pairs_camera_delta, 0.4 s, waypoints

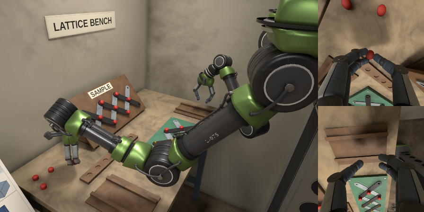R 249 -41 1195, -4 88 47, 89 25 -38, 35, tips 0 -26 145, 12 25 146, -12 26 147. L -315 199 795, -3 91 41, -20 -41 89, 9, tips 0 13 144, 12 -15 147, -12 -11 146. Base. Camera 613, 5 -88 -47

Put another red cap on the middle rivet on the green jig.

R: position x=+0 y=+0 z=+0 rotation rx=-0.1 ry=+0.0 rz=+0.0 grip=-1 thumb thumb_x=+0 thumb_y=+0 thumb_z=+0 index index_x=+0 index_y=-1 index_z=+0 middle middle_x=+0 middle_y=+0 middle_z=+0 | L: position x=+100 y=-28 z=+42 rotation rx=-0.4 ry=+4.0 rz=+2.1 grip=-9 thumb thumb_x=+0 thumb_y=-13 thumb_z=-6 index index_x=+0 index_y=+14 index_z=-6 middle middle_x=+0 middle_y=+8 middle_z=-4 | base forward=+0 left=+1 turn_left=+0.0
